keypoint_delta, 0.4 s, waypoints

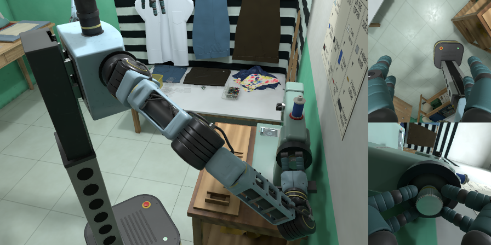R 289 613 623, 27 0 96, -25 -97 7, 29, tips 19 -23 109, 19 23 109, -19 23 109, -19 -23 109. L -153 344 1308, 0 100 0, 48 0 -88, 112, tips 19 66 131, 19 -66 131, -19 -66 131, -19 66 131. Base. Camera 819, -3 59 80, 100 5 0

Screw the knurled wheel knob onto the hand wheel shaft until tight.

R500500500498491500502509499t500505500i500495500m500495500r500505500 L500500500500500500500500500
